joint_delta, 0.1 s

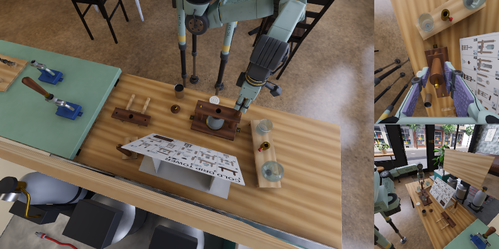R joints -93 112 74 100 66 100 -93, 593 286 256, 0 0 -100, 99 -16 0, 35. Torso joints 581. Base. Camera 968 213 843, -36 -15 -92, -32 95 -3

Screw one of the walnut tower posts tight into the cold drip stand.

R496510508500490489230500 B500500500
